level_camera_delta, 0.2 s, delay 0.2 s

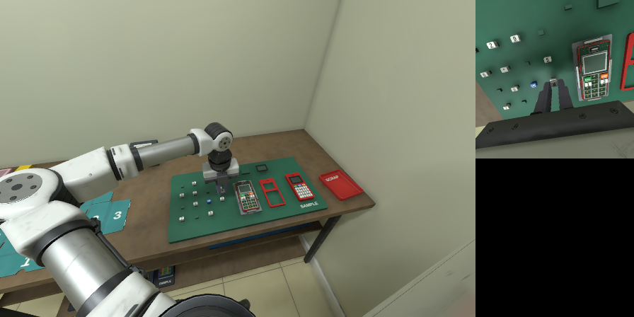R -54 500 408, 0 100 0, 97 0 23, 14. Base. Camera 568, 0 66 76, 100 0 0

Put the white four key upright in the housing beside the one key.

R573510476499500500498 B500500500
